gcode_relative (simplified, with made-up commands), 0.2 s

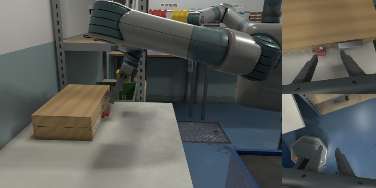R 395 -246 158, 0 0 -100, 1 -100 0, 40. L 607 192 91, 38 19 -91, 44 -90 0, 73. Base. Camera 47 1009 426, 44 -84 -31, -88 -47 1

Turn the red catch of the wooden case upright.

T1 G91 G1 X0.0 Y0.4 Z0.1
T2 G91 G1 X-0.6 Y12.6 Z-4.2 A-3.3 B6.3 C-0.2 S69.9
